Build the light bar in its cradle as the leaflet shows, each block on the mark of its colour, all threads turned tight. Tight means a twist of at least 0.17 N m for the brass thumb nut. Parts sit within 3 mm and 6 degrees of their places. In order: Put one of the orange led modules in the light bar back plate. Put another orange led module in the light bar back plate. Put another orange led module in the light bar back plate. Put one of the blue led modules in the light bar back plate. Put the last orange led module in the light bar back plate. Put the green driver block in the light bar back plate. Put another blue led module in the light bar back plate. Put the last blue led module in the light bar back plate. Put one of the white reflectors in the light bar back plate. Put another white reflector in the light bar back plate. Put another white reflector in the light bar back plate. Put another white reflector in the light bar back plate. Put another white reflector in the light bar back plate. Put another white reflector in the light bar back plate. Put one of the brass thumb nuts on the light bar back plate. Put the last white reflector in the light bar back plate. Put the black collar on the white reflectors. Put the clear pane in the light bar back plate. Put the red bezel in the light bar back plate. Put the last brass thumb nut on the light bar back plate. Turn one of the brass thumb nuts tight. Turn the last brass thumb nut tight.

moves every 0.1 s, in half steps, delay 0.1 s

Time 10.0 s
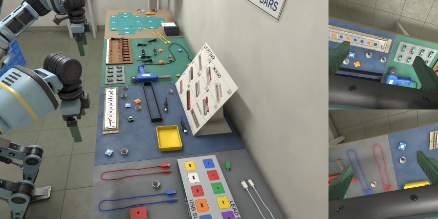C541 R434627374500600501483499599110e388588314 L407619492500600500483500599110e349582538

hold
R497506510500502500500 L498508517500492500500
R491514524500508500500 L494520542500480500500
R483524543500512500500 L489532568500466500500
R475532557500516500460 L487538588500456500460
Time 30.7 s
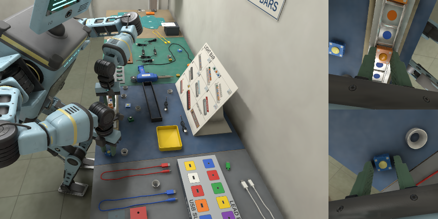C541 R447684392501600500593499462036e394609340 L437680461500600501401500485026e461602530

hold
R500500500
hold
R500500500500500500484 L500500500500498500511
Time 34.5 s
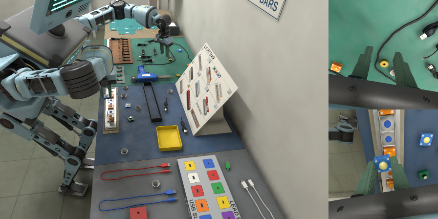C541 R433665463500600500596500529025e438591388 L507668582507600507433499574037e431607606

L551500587502520499500
L544500572502518499500
L534500555502514499500
L520500530502508499500
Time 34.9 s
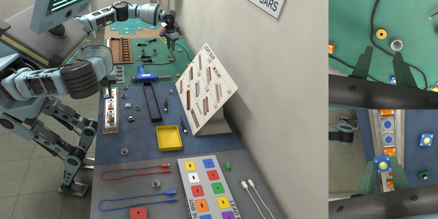C541 R433665463500600500596500529025e438591388 L517667601508599507444499583037e436609603

hold
hold
hold
B500500499
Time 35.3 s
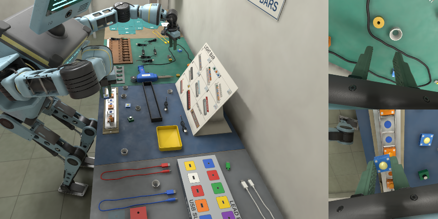C541 R433665463500600500596500529025e438591388 L520667605509599507447499585037e438610601

B504501489
B512504472
B518506458
L506504498500500500500 B519507456
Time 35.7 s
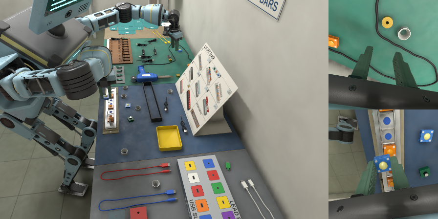C541 R435665459500600500597500524025e435591383 L529667596510599506452499587037e450610595

B515506465
B507503483
hold
R497498500499498498500
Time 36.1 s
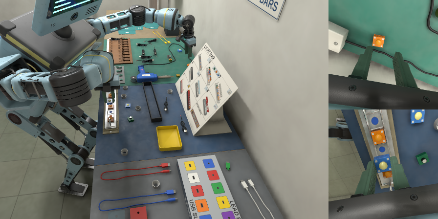C541 R439665454500600500599500515025e433591379 L544668581510599506459499591037e462610590

hold
R502502499500500500500
R500502500
hold
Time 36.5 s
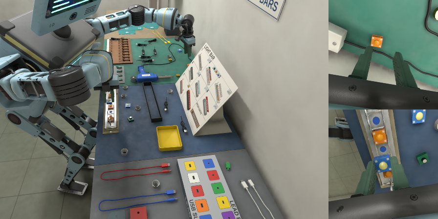C541 R439665454500600500599500516025e433591379 L543667582510599506459499591037e461610590

hold
hold
R500528500 L519512498498498507500
R500556500 L534528495496496511500
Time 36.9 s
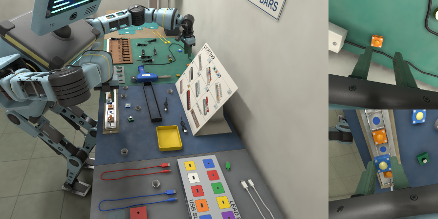C541 R438666454501600500599499516025e433591379 L543668582510599505459499591037e461610590

R502562499 L530552490494496512500
R500550500 L515568493494496512500
R498536501 L504566499496496508500
R500524500 L503554500498498504500
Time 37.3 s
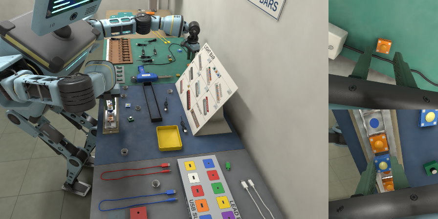C541 R438678454500600500599500516025e436598380 L549679581500600501456499590037e471616575

R500514500 L501534502
L500518500
R500502500
hold
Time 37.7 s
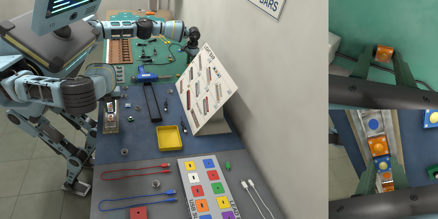C541 R438680454500600500599500516025e436601381 L549686581499600501455499590037e473622570

R500502500500500500511 L500500500500500500484
hold
hold
hold
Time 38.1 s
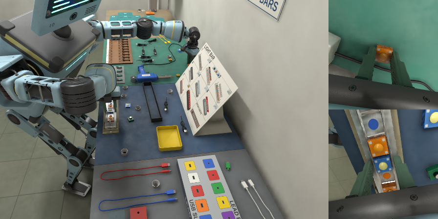C541 R438681454500600500599500516036e436601381 L549686581499600501456499590026e473622571

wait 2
R500486500e497486502 L500472500
R502470499e492474496 L499444498
R502454493 L486426485500492500500
R503448488500498500500 L475426471500484500500
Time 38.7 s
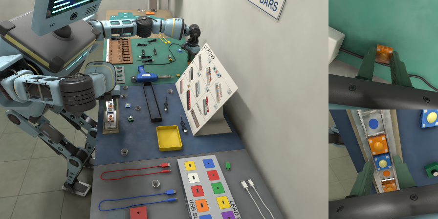C541 R439678454501600500599499516036e436598381 L549680581500600501455499590026e472618572

R506456475500496500500 L465446457500482500500
R511468462500496500500 L454472442498482501500
R515478451500496500500 L444490432498482501500
R519486443500496500500 L437496424498480501500
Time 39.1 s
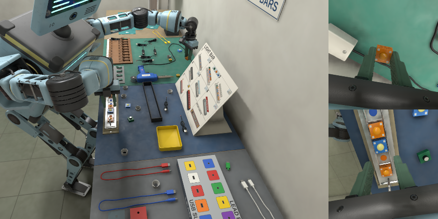C541 R440668448501600500598499518036e431594374 L541669572500600501444499583026e466610584

R520494437500494500500 L434500417498480501500
R519498433498494501500e458504449 L433500415498480501500e485486519
R521500431498494501500e457504450 L433502415498478501500
R521500431500494500500e456506455 L431500416498478501500
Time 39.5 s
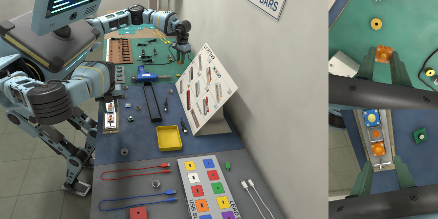C541 R444666435500600500597500522036e422595363 L528668555500600501433500574026e460608591

R519502433500494500500e457514457 L431502416498478501500
R519500433499494498500e458514461 L433502418500478503500
R522500433499494498500e460510467 L434500417500478503500
R522500433500496500500 L434500417500478500500
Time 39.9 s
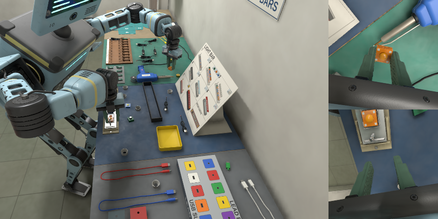C541 R448666420501600500596499527036e412597353 L513668537500600500421500562026e459606592

R519500433500496500500 L433500418500478500500
R519500433498494501500 L431500416498478501500
R521500431498494501500 L431500416498478501500e524486462
R522500433500494500500 L434500417500478500500e526482455
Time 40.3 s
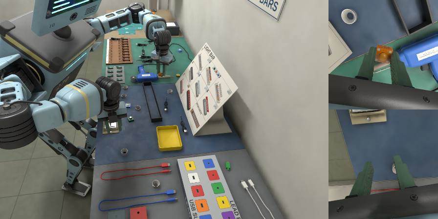C541 R453666405501600500595500531036e404600347 L498668519500600500412500548026e463605587

R519500433500494500500 L435500418500478500500e527480449
R519500433500494500500 L434500420500478500500
R522498433499494498500 L434498420500478500500
R520500434499496498500 L433500418498478501500
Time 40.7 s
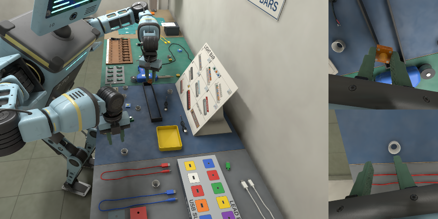C541 R457666391500600500594500535036e397602343 L484668501501600501406500533026e469601575

R519500433500496500500 L433500418498478501500
R521500431500494500500 L433500418500478500500e522484413
R520500434500494500500e489500496 L435500418500478500500e517480409
R520500440499494498500 L435500418500478500500e511482406
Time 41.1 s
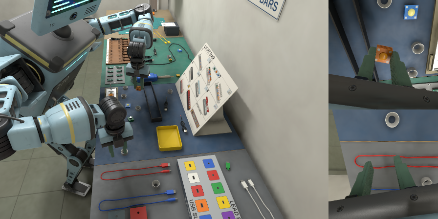C541 R462666376500600500592499539036e393604340 L469668483501600500401500517026e475598558

R517500447499496498500 L433500418498478501500
R513500458498496501500 L433500418498478501500
R508500471 L434500417500478500500
R503500488 L435500418500480500500
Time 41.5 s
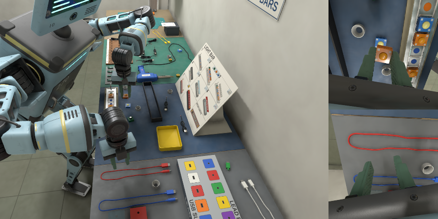C541 R465666364500600500591500542036e392605340 L455668465500600500400500501026e476596537

L439500426500480500500e481488409
L448500439497484500500
L465500457497488500500
L483500478
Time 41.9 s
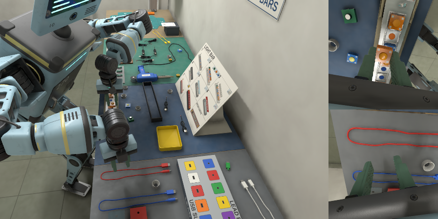C541 R466666362500600500590500543036e392605340 L442668449501600501401501487026e473594517

hold
hold
L501524502
L502548499
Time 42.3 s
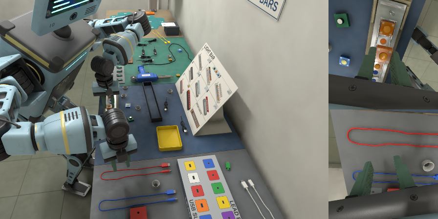C541 R466666363500600500591500543036e392605340 L440668446501600500401501484026e472594514

L502554499
L500546500
L498534501
L500520500
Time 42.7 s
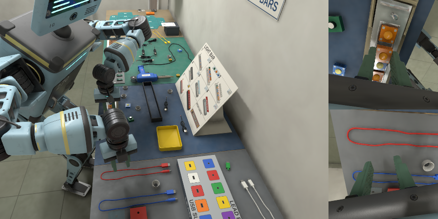C541 R466666363500600500591500542036e392605340 L440678446501600500401500484026e473600512

L500510500
L500504500502500499511
L500502500
hold
